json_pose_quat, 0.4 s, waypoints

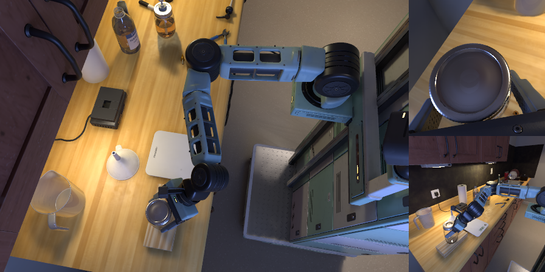R 661 340 123, 59 42 -69, 59 -81 0, 80. Camera 511 438 1025, 6 -37 -93, -99 -17 0
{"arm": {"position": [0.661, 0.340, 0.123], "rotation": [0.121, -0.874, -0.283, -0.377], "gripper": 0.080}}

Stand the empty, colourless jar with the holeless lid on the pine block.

{"arm": {"position": [0.661, 0.339, 0.121], "rotation": [0.122, -0.875, -0.282, -0.375], "gripper": 0.110}}
